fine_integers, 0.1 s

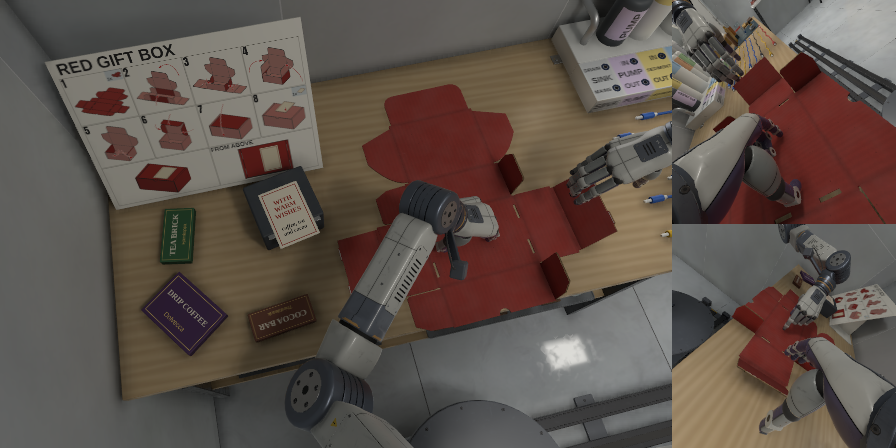R 520 -233 102, 0 0 -100, -2 100 0, 96, tips 16 -12 123, 21 106 124, 4 106 126, -13 107 121, -27 103 103. L 505 23 21, 0 1 -100, -2 100 1, 49, tips 15 -6 120, 15 -96 125, 6 -43 74, -10 -40 66, -21 -39 60. Base. Camera 250 339 921, 36 -9 -93, -23 -97 0
52006,-23321,10199,343,-31409,-66,9600,1556,-1249,12290,2074,10554,12382,372,10617,12558,-1269,10688,12128,-2749,10264,10317,50506,2298,2080,331,-31384,-101,4898,1509,-556,12007,1497,-9589,12530,628,-4318,7445,-967,-3992,6606,-2094,-3900,5999,0,0,0

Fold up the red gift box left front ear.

51844,-22200,10317,345,-31419,-60,8675,1456,-249,12490,2074,9554,12582,372,9667,12558,-1269,9688,12128,-2749,9865,10516,48521,4543,5729,334,-31410,113,3620,1549,-1406,10863,1495,-8503,11727,654,-4301,7421,-985,-4025,6598,-2073,-3868,6048,-1,16,7
